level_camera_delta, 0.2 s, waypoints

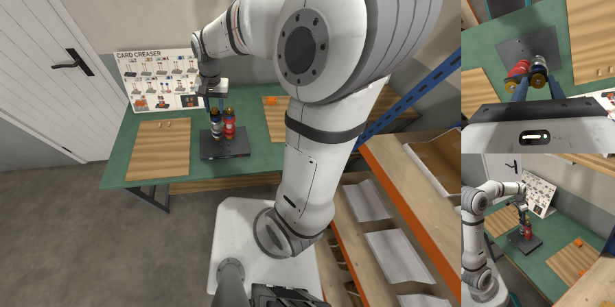R -63 425 470, 1 100 0, -100 1 8, 41. Base. Camera 646, 0 85 53, 100 0 0

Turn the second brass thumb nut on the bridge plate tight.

R500500500499445500500 B499500500
